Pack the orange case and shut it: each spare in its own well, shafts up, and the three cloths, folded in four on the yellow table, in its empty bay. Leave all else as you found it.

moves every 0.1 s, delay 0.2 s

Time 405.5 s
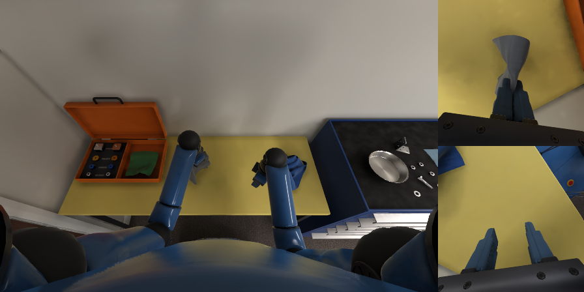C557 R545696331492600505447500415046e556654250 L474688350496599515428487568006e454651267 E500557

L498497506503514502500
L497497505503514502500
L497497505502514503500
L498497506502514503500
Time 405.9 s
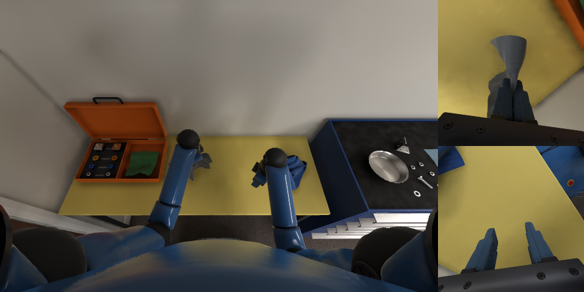C557 R545696331492600505447500415046e556654250 L473686353496598520448481584006e454651267 E500557

L498497506503515503500
L498497506503515503500
L498496506502514502500
L498496506502514502500
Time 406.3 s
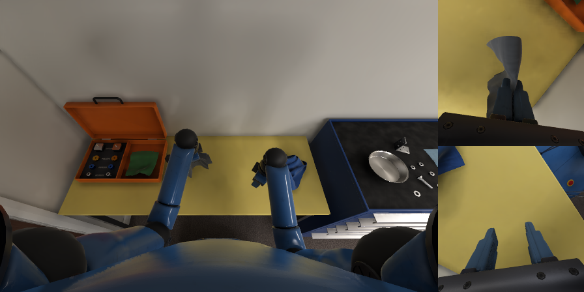C557 R545696331492600505447500415046e556654250 L472685355497597524469476592006e454651267 E500557

L498497505503514503500
L499498504502511502500
L499498503501508502500
L499499502501505501500
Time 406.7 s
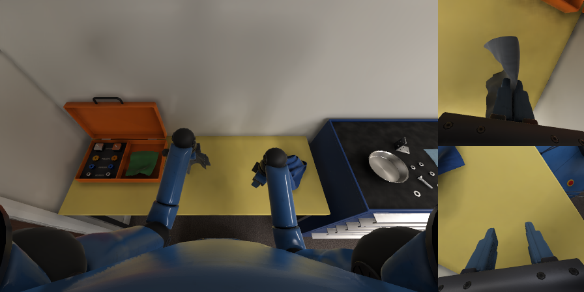C557 R545696331492600505447500415046e556654250 L471684358499596528491472595006e454651267 E500557

hold
hold
hold
hold
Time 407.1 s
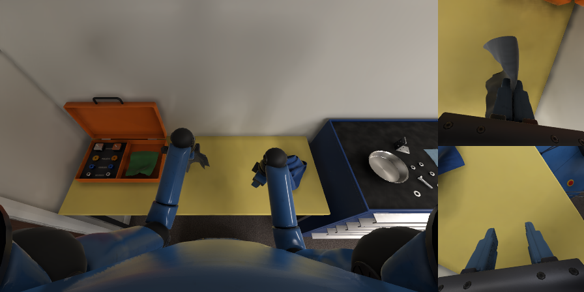C557 R545696331492600505447500415046e556654250 L471684359500596530499470596006e453651267 E500557

B499500500
B491500500
B476500501
B462501502
B452501502
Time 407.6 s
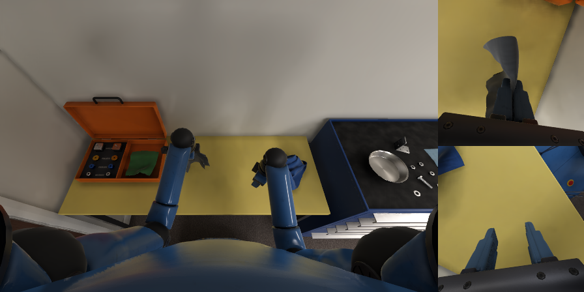C558 R545696331492600505447500415046e556654249 L471684358500596529499471596006e453651266 E500557

R500496493 B448500502
L500497496 B450500503
B459501502
B474501501
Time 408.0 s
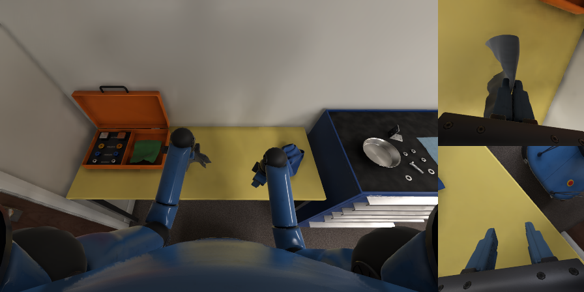C557 R546696332492600505447500415046e557654251 L471683359500595530499470595006e454651268 E500557

B490500500
hold
hold
hold
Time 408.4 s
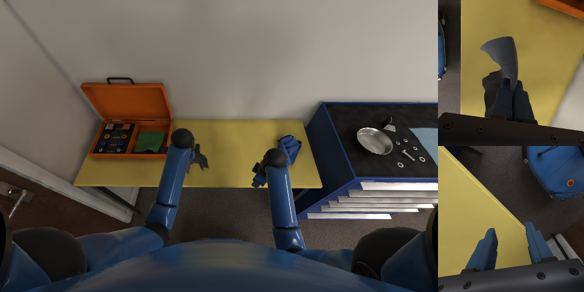C557 R546695332492599506447501415046e556654252 L471683360500595530499470595006e453652270 E500557

hold
hold
hold
hold
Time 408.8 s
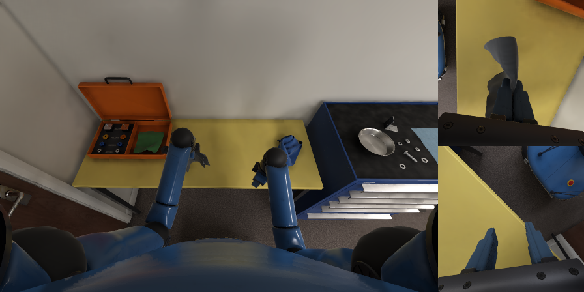C558 R546696331492600505447500415046e556654249 L471684358500596529499471596006e453651267 E500557

hold
hold
hold
hold
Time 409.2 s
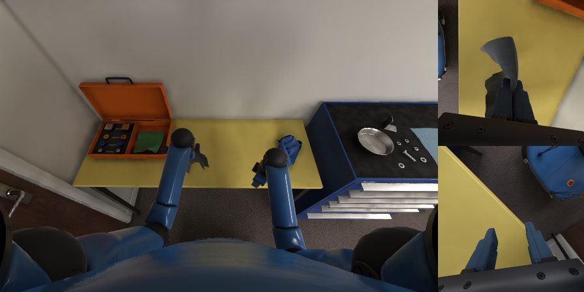C557 R546696331492600505447500415046e556654250 L471683359500595530499470595006e453651267 E500557

hold
hold
hold
hold
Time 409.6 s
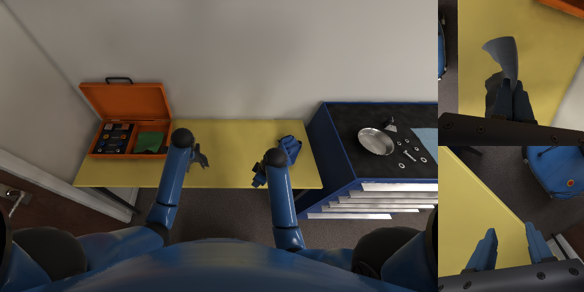C557 R546696331492600505447500415046e556654250 L471683359500595530499470595006e453651268 E500557

hold
hold
hold
hold
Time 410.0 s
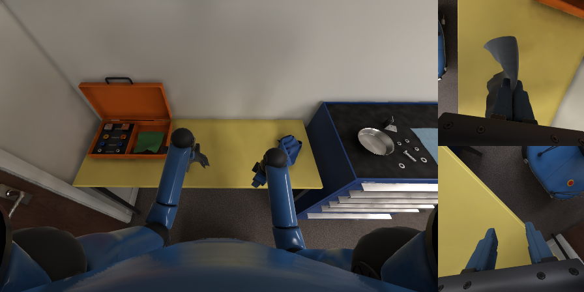C557 R546696331492600505447500415046e556654250 L471683359500596530499470596006e453651267 E500557

hold
hold
hold
hold
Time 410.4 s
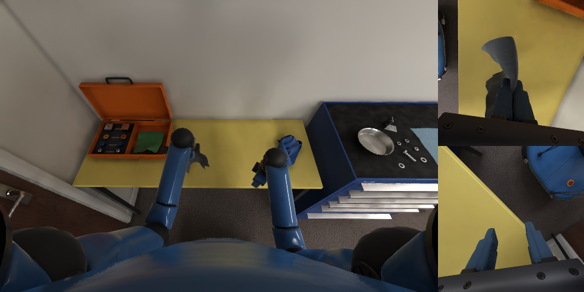C557 R546696331492600505447500415046e556654250 L471683359500595530499470595006e453651267 E500557

hold
hold
hold
hold
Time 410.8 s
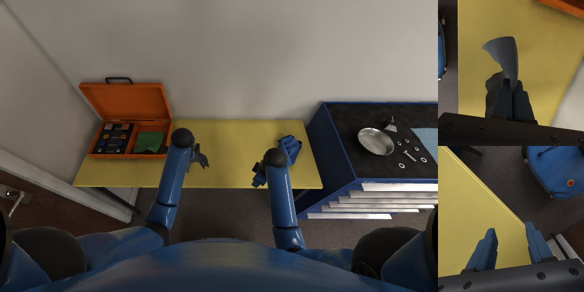C557 R546696331492600505447500415046e556654250 L471683359500596530499470595006e453651267 E500557

hold
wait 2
L501501507501500500500
L501503514
L502504518501500500500
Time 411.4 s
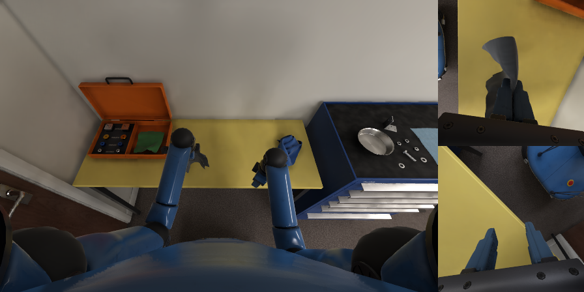C557 R546696331492600505447500415046e556654250 L471684359500595530499470595006e453651267 E500557

L502504520502501500500
L502504521502501500500
L502504519502500500500
L501505512503500500500
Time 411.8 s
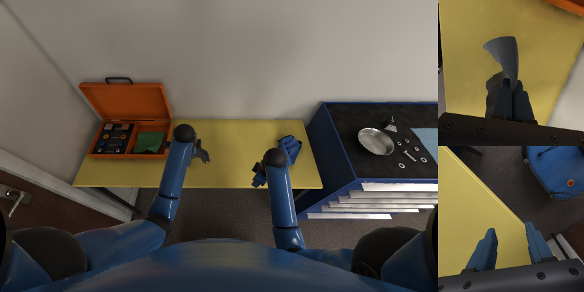C557 R546696331492600505447500415046e556654250 L472686367500595532500468595006e454650272 E500557

L501506506504500500500
L501508497506500500500
L500509490507500500500
L500509486507500500500
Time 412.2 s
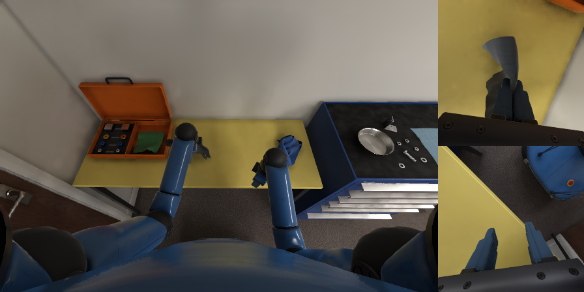C557 R546696331492600505447500415046e556654250 L472688372500593536500464593006e455649275 E500557

L500509484507500500500
L500510483507500500500
L500511483507500500500
L500511484508501500500
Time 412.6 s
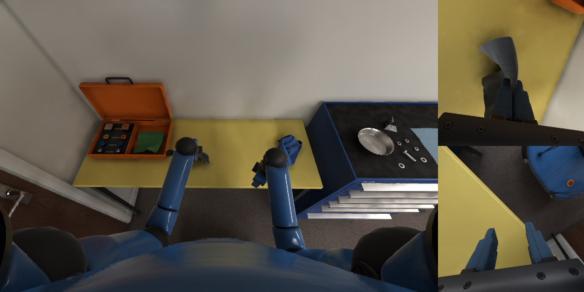C557 R546696331492600505447500415046e556654250 L472693366500589546500454589006e453652264 E500557

L500511485508500500500
L500511485508500499500
L500511485509500499500
L500511484509500500500
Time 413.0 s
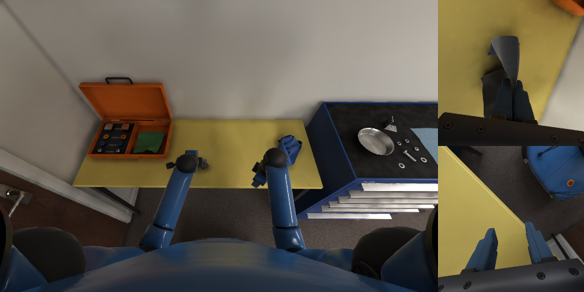C557 R546696331492600505447500415046e556654250 L472698359500583556500444583006e450654251 E500557

L500511484509500500500
L500511485509500500500
L500512485509500500500
L500511485509500500500
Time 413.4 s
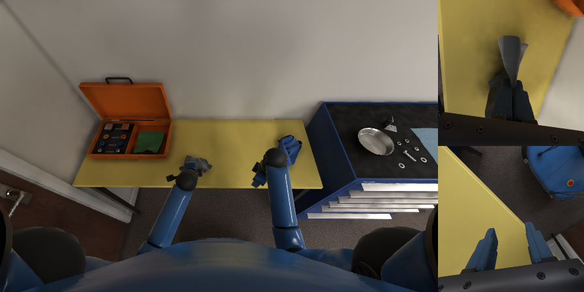C557 R546696331492600505447500415046e556654250 L473703352500574567500433574006e446653239 E500557

L499511485509500500500
L499511486508500500500
L500510487508500500500
L501509489508500500500
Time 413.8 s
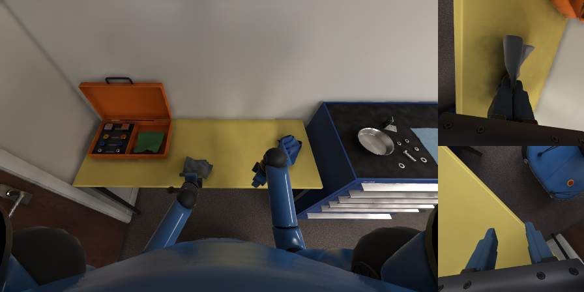C557 R546696331492600505447500415046e556654250 L472708346500565576500424565006e441652231 E500557

L500509489508500500500
L500508490508500500500
L500508490507500500500
L499508490507500500500
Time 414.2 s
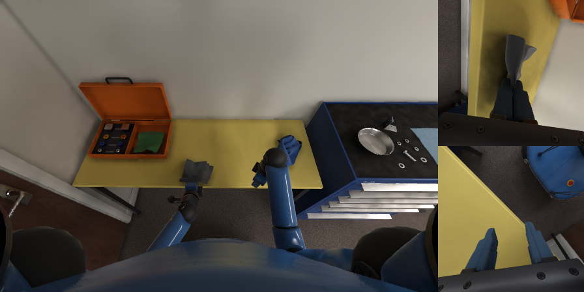C557 R546696331492600505447500415046e556654250 L473712340500555584500416555006e437650227 E500557

L499508490507500500500
L500508490508500500500
L500508490508500500500
L500507491507500500500
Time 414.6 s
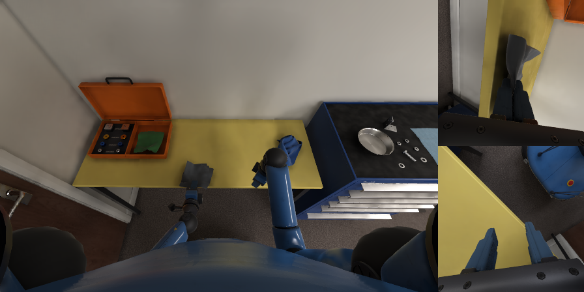C557 R546696331492600505447500415046e556654250 L472716336500546589500411546006e434650226 E500557

L500506492506500500500
hold
hold
hold
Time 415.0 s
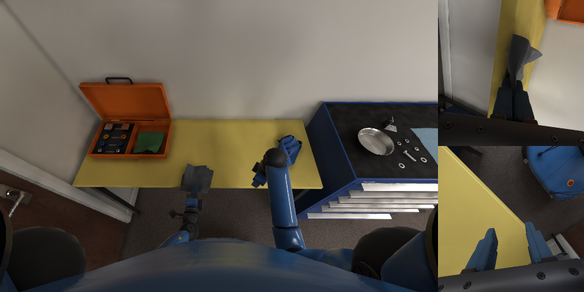C557 R546696331492600505447500415046e556654250 L472719332500537593501407537006e432650227 E500557

L501500500
hold
hold
R499500500
R493501503500498501500
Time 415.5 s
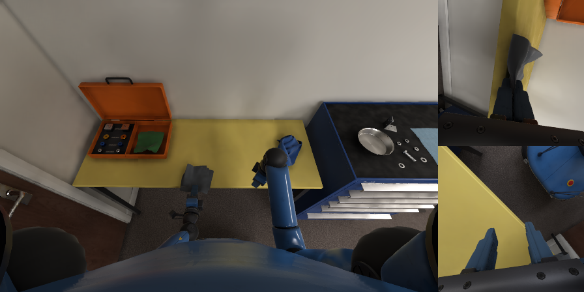C557 R546696331492600505447500415046e556654250 L473719332500537593500407537006e432650228 E500557

R485502506500495501505
R476503509501492502500
R469504512501489503510
R463505514501488503500
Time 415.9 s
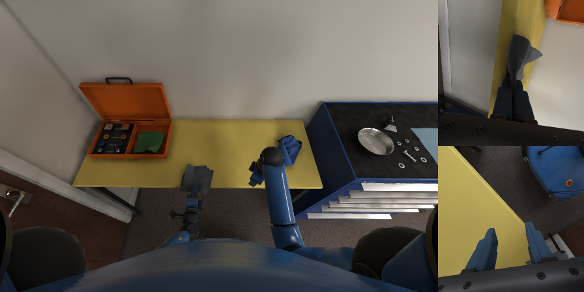C557 R541696333490599505451500413046e556654252 L473719332500537593500407537006e432650228 E500557

R460506516501487504508
R459506516501486504500
R458506516501486504504
R458505516501486504500
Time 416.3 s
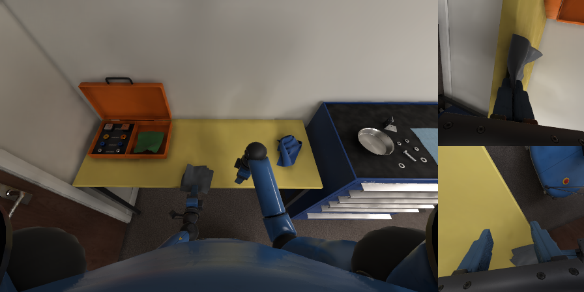C557 R527699339485599504466499406061e554653259 L473719332500537593500407537006e432650228 E500557

R460505516502487504504
R464505514502488504500
R470504511501490504500
R477502509501492503500
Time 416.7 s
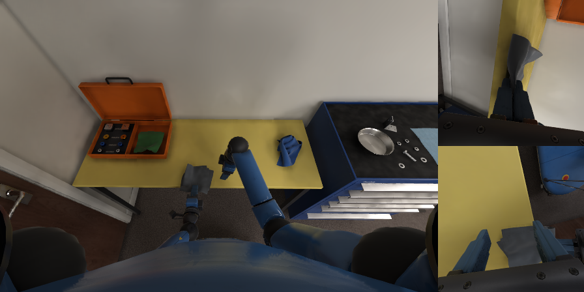C557 R506702346479598502489499401069e548651270 L473719332500537593500407537006e432650228 E500557

R485501506501495502500
R493501502500497501500
R498500501500499500500
hold
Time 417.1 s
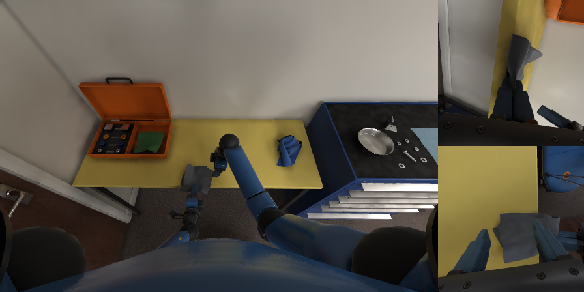C557 R497703350475597500500500400069e544648276 L473719332500537593500407537006e432650228 E500557

hold
R506500501500500502500 L499494501497500500500
R513500502500500503500 L499487503492500500500
R520500502500500504500 L500482504489500500500
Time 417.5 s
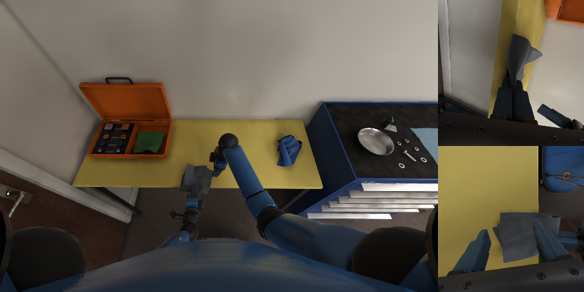C557 R497703350475597500500500400069e544648277 L473719332500537593500407537006e432650228 E500557

R525500503500500506500 L500480504487500500500
R530501504500500507500 L500479506486500500500
R532502505500500507500 L501480507485500500500
R530501505500500507500 L501482509485500500500
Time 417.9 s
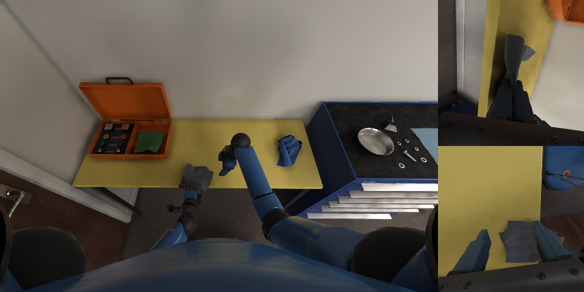C557 R507703351468595500500500400069e548649275 L472710334500553585500415553006e432649223 E500557

R526501504500500506500 L501484510485500500500
R519501503500501504500 L501484512485500500500
R513500502500501503500 L500484513485500500500
R507500500 L500485514485500500500
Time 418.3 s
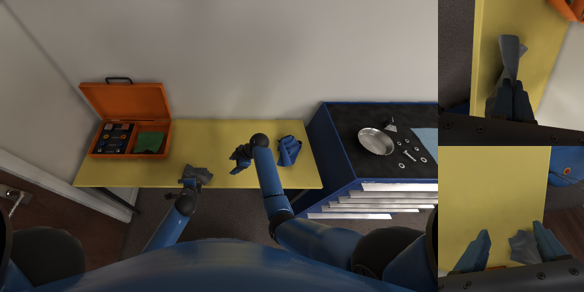C557 R519704353458591500500500400069e553650274 L472703338500571571499429571006e437650225 E500557

L500485514485500500500
L500485514486500500500
L500486515486500500500
L500488517486500501500
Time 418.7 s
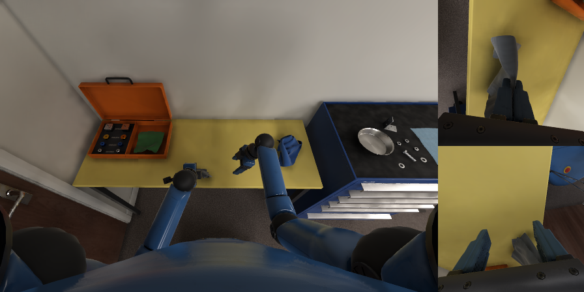C557 R522704354456590500500500400069e554650274 L473696345500585553499447585006e444653237 E500557

L500490518486500501500
L500492520487500500500
L500493522488500500500
L500494522489500500500
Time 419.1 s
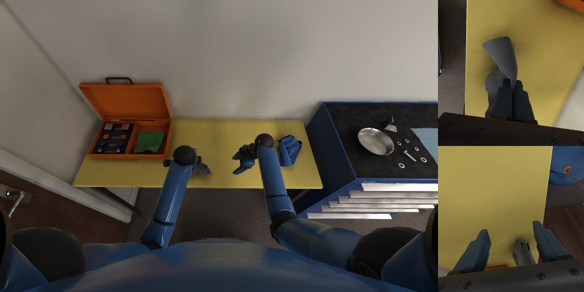C557 R522704354456590500500500400069e554650274 L473691352500594534500466594006e451653255 E500557

L500495522489500500500
L500495523488500500500
L500495523488500500500
L500495523489500500500
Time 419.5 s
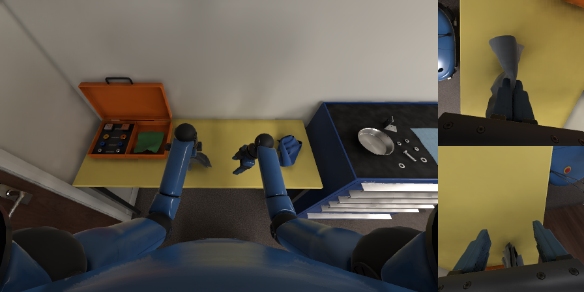C557 R522704354456590500500500400069e554650274 L473689362500599517500483599006e455650274 E500557

L501495522490500500500
L500495518491500500500
L500496513493500500500
L500497507
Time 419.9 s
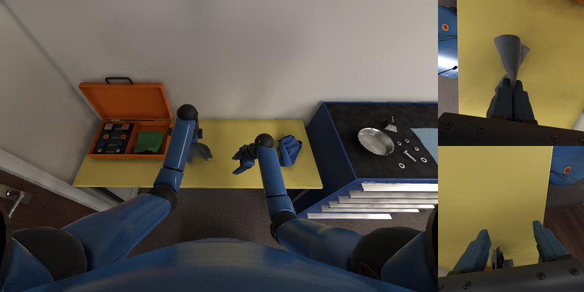C557 R522704354456590500500500400069e554650274 L473687371500600502500498600006e457641293 E500557

hold
hold
R500499500 L500500499500500500500
hold
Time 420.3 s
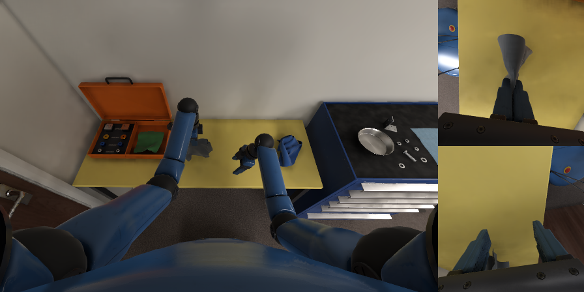C557 R522704354456590500500500400069e554650274 L473686375500600495500505600006e458637300 E500557

hold
hold
L500499500
hold
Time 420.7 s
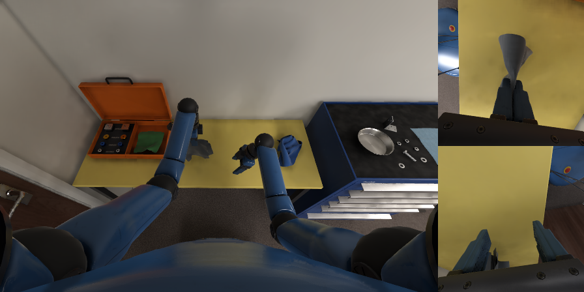C557 R522704354456590500500500400069e554650274 L473686375500600495500505600006e458637299 E500557

hold
hold
hold
hold
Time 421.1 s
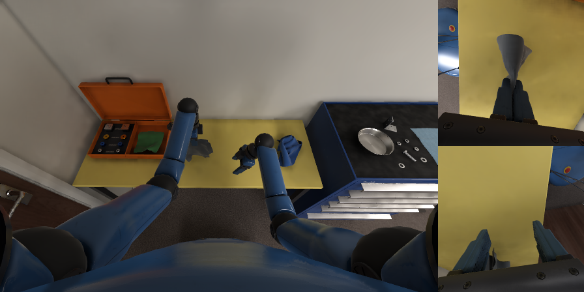C557 R522704354456590500500500400069e554650274 L473686375500600495500505600006e458637300 E500557

hold
hold
hold
hold
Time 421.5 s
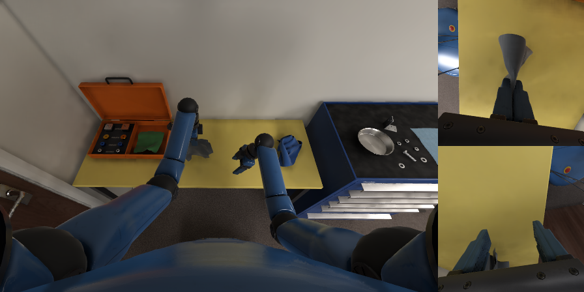C557 R522704354456590500500500400069e554650274 L473686375500600495500505600006e458637300 E500557

hold
hold
hold
hold
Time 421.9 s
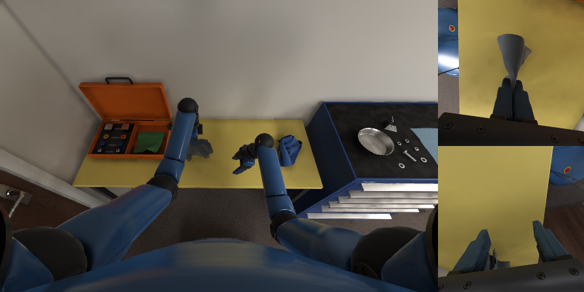C557 R522704354456590500500500400069e554650274 L473686375500600495500505600006e458637300 E500557

hold
L500500501
L500503507501500500500
L500506514
L500508518502500500500
L500509519503500500500
L500508512503500500500
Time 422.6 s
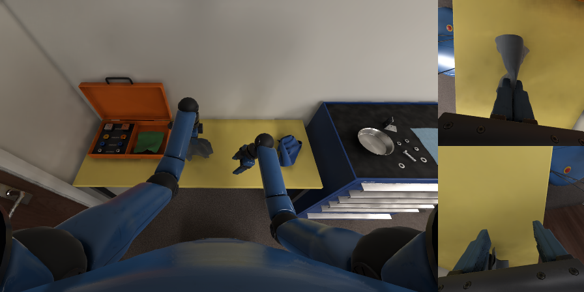C557 R522704354456590500500500400069e554650274 L473687378500600496500504600006e458635302 E500557

L500508503503500500500
L500508491504500500500
L500507482504500500500
L500508477504500500500
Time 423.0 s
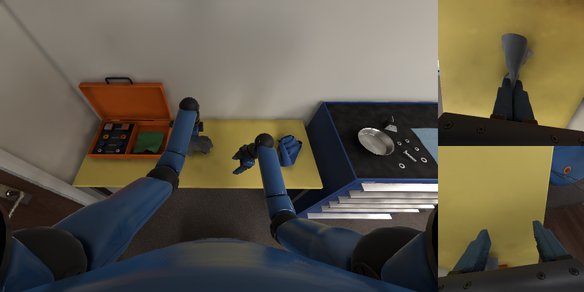C558 R522704354456590500500500400069e554650274 L472692383500600500500500600006e459633304 E500557

L500508478504500500500
L500509478504500500500
L500508479504500500500
L500508479506500500500
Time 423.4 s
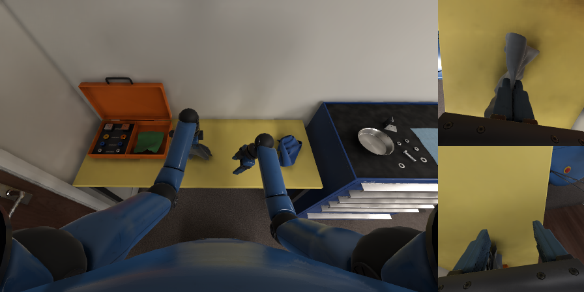C557 R522704354456590500500500400069e554650274 L473695376500600506500494600006e457641293 E500557

L500507480510500500500
L500506479512500500500
L500505479512500500500
L500506480512500500500
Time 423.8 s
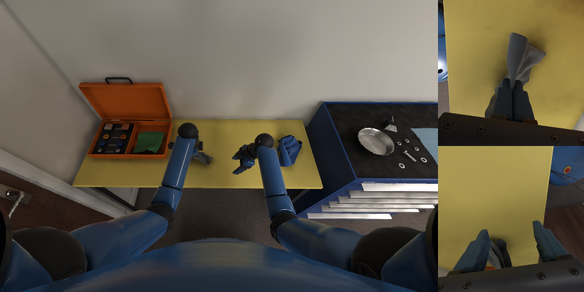C557 R522704354456590500500500400069e554650274 L473699365500598517500483598006e455648277 E500557

L500506481513500500500
L499508482514500500500
L500509483514500500500
L500510483515500500500
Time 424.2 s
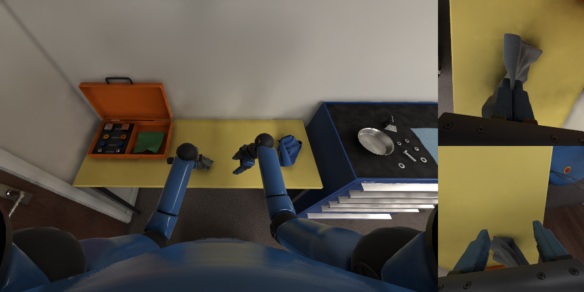C557 R522704354456590500500500400069e554650274 L473701358500594533500467594006e452653259 E500557

L500511484515500500500
L499511484515500500500
L500510484516500500500
L500511484515500500500
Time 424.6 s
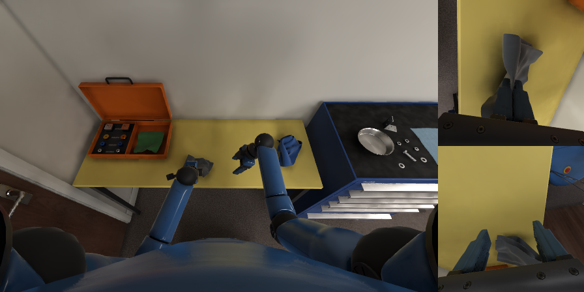C557 R522704354456590500500500400069e554650274 L473705350500585553500447585006e446653241 E500557

L500510485514500499500
L500509487513500499500
L500508489511500500500
L500507491510500500500
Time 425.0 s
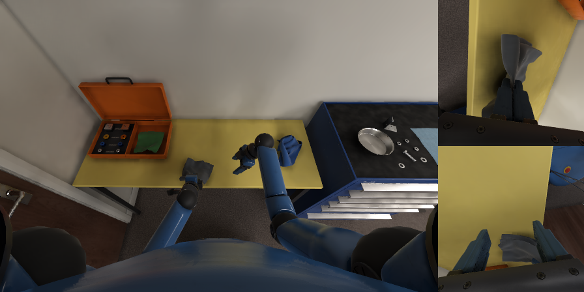C557 R522704354456590500500500400069e554650274 L473710343500568573500427568006e440651229 E500557

L500507492510500500500
L499508491509500500500
L499508491509500500500
L500507491510500500500
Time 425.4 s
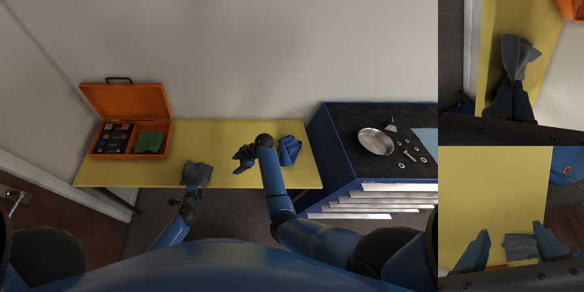C557 R522704354456590500500500400069e554650274 L473713339500557582500418557006e436650226 E500557

L500507492510500500500
L499507492509500500500
L500505493508500500500
L501502496505500500500
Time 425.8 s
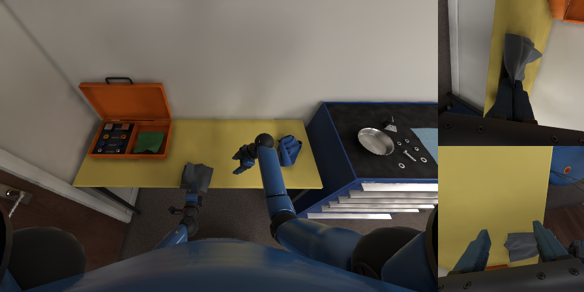C557 R522704354456590500500500400069e554650274 L472717334500543590500410543006e433650226 E500557

hold
hold
hold
R493500501500500497500
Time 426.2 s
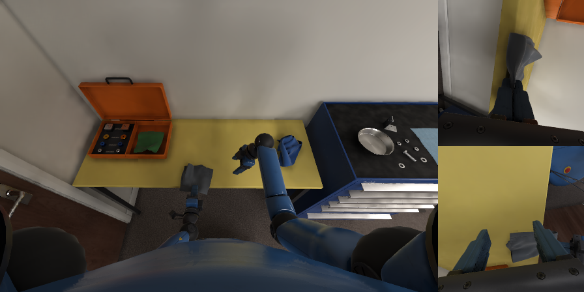C557 R522704354456590500500500400069e554650274 L473719332500536593500407536006e432650228 E500557

R485500502500500495500
R477499503500499492500
R471499504500499490496
R466499505500500488500
